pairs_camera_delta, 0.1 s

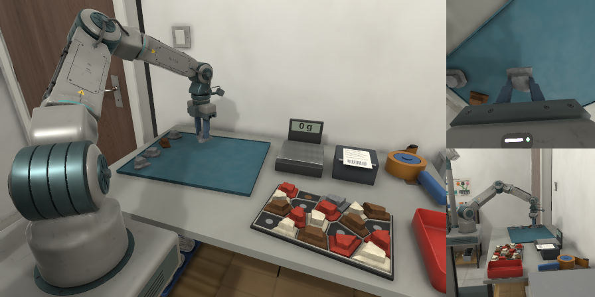R -78 -56 992, 0 90 43, 69 31 -65, 34. Base. Camera 455, -1 -90 -43

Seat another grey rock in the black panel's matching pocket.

position x=+30 y=+19 z=-60 rotation rx=-0.6 ry=-14.5 rz=-7.1 grip=-34 | base forward=+0 left=+0 turn_left=+0.0
